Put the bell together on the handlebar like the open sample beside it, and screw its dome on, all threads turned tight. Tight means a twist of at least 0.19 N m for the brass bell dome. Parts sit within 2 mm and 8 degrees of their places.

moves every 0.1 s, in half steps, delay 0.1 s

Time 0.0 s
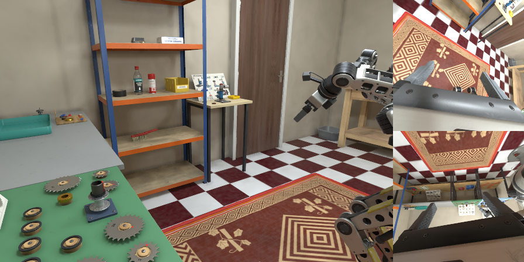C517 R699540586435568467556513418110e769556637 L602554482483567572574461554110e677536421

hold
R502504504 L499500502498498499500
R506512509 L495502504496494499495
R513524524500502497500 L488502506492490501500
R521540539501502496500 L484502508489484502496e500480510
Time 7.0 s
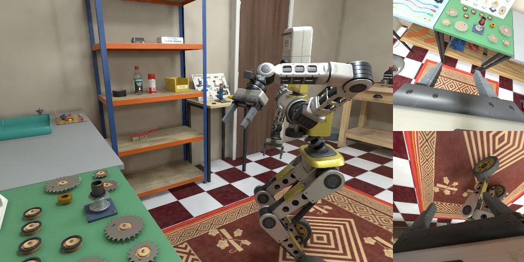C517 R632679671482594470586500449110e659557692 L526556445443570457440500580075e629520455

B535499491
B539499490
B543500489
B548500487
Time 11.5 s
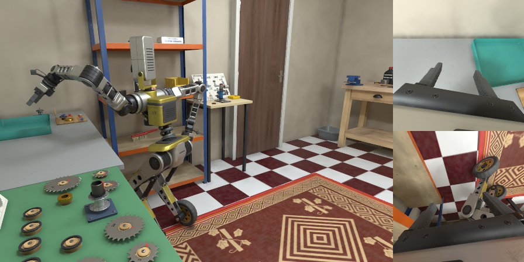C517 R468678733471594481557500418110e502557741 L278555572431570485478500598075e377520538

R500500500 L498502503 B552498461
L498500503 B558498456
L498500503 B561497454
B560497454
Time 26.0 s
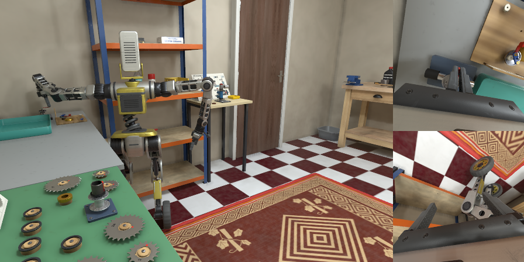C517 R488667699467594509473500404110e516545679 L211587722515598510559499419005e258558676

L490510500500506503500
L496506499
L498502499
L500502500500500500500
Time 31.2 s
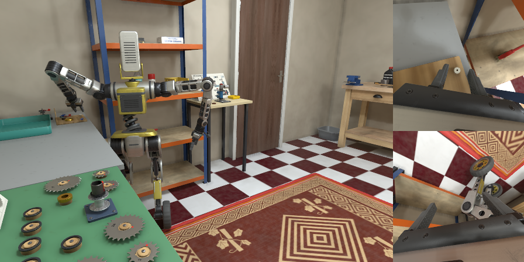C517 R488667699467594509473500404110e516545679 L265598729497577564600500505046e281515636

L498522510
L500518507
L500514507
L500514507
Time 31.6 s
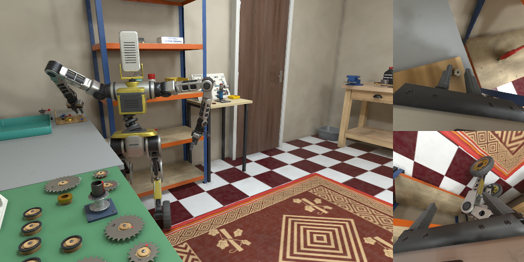C517 R488667699467594510473500404110e516545679 L265602731497577564600500505030e278514641

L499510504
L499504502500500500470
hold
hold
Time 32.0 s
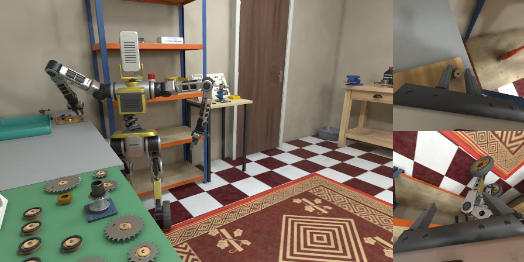C517 R488667699467594509473500404110e516545679 L265604732497577564600500505028e277514644

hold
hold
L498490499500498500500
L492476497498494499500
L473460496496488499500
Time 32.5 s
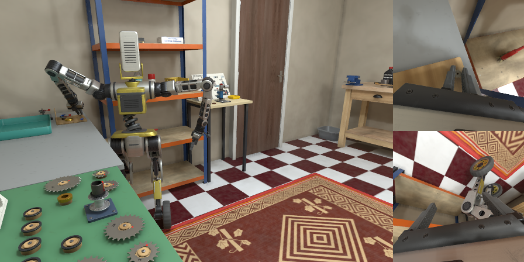C517 R488667699467594509473500404110e516545679 L265603732496577564600500506016e278513644

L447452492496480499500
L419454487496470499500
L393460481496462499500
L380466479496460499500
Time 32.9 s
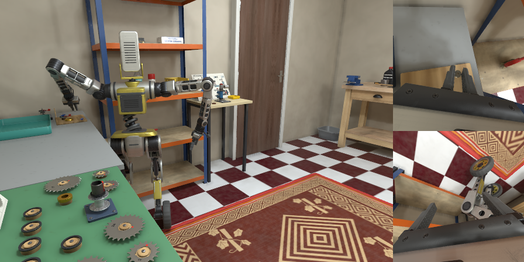C517 R488667699467594510473500404110e516545679 L254594730487579561598500521017e282510641

L374472477497462500500
L372474476499462502500
L374476477500462503500
L377478480502460504500
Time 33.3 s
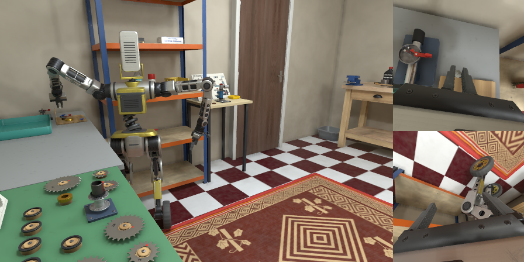C517 R488667699467594509473500404110e516545679 L227587725471580553588500548016e280510644

L385484480504462505500
L407496483504468505500
L430506488504476505500
L459512493502484504500
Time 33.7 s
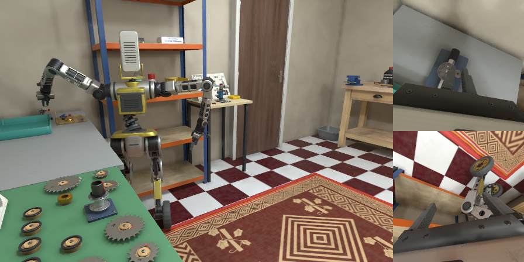C517 R488667699467594510473500404110e516545679 L202584721456578545571500570016e275511652

L481514496502492501500
L494510498
L498508499
hold
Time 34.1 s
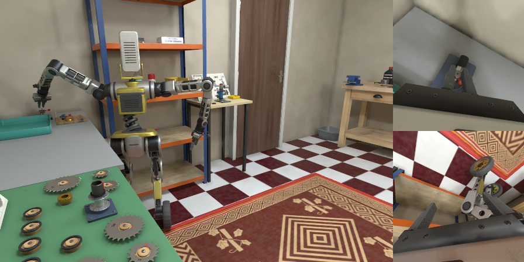C517 R488667699467594510473500404110e516545679 L196587720452577542566500575016e273513655

L502504501
hold
hold
hold
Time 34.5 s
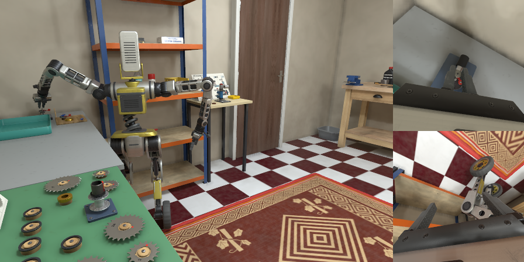C517 R488667699467594509473500404110e516545679 L197587720452577542566500575016e273513655

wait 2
L498502499
L497504498
L498506499
L500506500
L500508500
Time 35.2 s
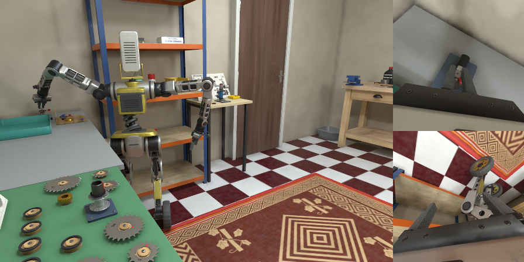C517 R488667699467594509473500404110e516545679 L196588720452577542566500575016e273513655

L500508500
L500510500
L500508500
L500508500
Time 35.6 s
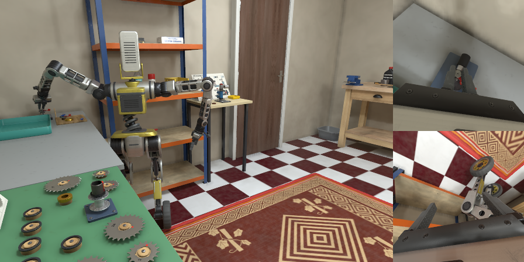C517 R488667699467594509473500404110e516545679 L196590720452577542566500575016e272514656

L500508500
hold
hold
L500502500500500500510
L500502500500500500506
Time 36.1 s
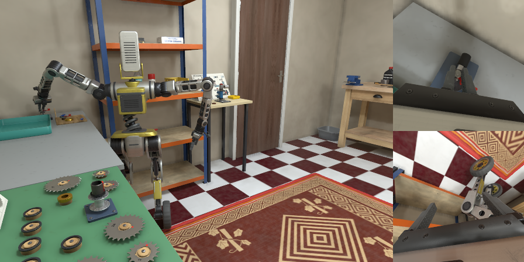C517 R488667699467594509473500404110e516545679 L196591720452577542566500575016e272514656

hold
hold
L500498500
L500490500496502502500
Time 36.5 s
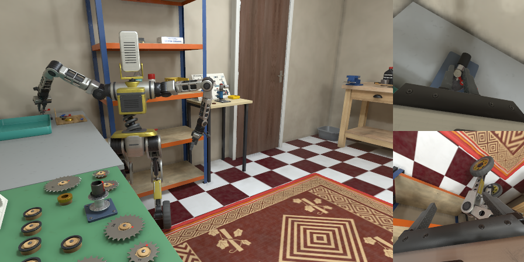C517 R488667699467594510473500404110e516545679 L196591720452577542566500575022e272514656

L503478500490508503500e506496492
L510466497480520508503e509492487
L516460494468532511500e513484492
L530464492456546513500e515480496
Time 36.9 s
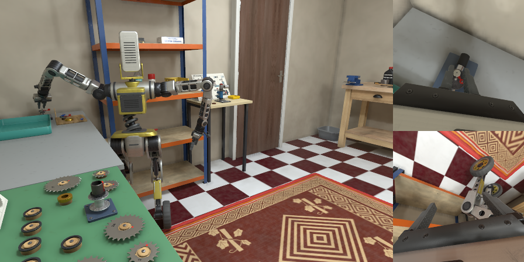C517 R488667699467594509473500404110e516545679 L197587719452579540571508570023e273513655

L540474489446558514500
L546486486445562513500
L549494486446564511504
L558502484447566506500
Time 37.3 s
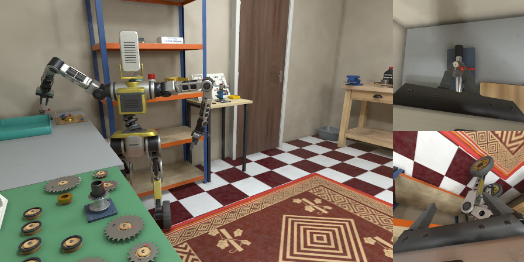C517 R488667699467594509473500404110e516545679 L205581717457586527589535528025e276509654

L563506483446566504500
L569510482448568500500
L571510482451568497503
L573510483451570493500e502502490
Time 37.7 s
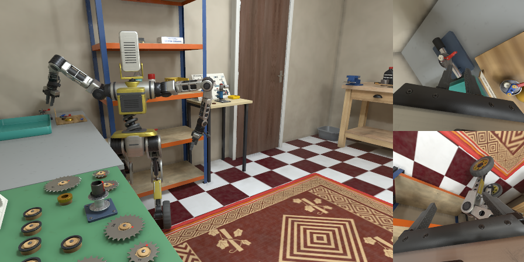C517 R488667699467594509473500404110e516545679 L219582713464593510586538466029e279505654

L573510483453570491500e495510489
L571510482455570488500e498504496
L571510482455570483503
L571510482456570479500
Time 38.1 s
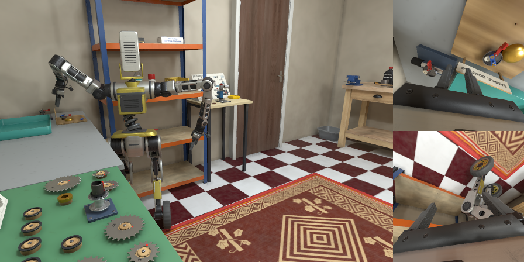C517 R488667699467594509473500404110e516545679 L235584709470595494556512418032e280505652

L573512483458570476500
L573510483460570474500
L571508482462570471503
L571508482464570467500
